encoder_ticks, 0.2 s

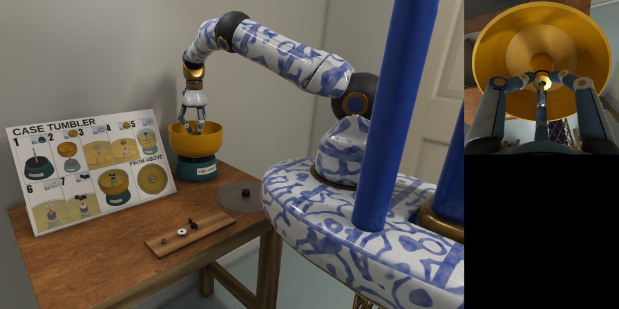R joints -18 64 -43 59 40 70 112, 667 -20 182, -1 -1 -100, -67 -74 1, 27, tips 0 -21 146, 19 11 147, -19 11 146. Torso joints 573. Base. Camera -223 613 510, 68 -63 -36, -67 -74 3
1848,2773,1563,2721,2499,2847,3322,27,0,-21,146,19,11,147,-19,11,146,573,0,0,2048

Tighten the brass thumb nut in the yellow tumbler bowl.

1856,2767,1582,2721,2480,2841,3224,27,0,-21,147,19,11,147,-19,11,146,573,0,0,2048
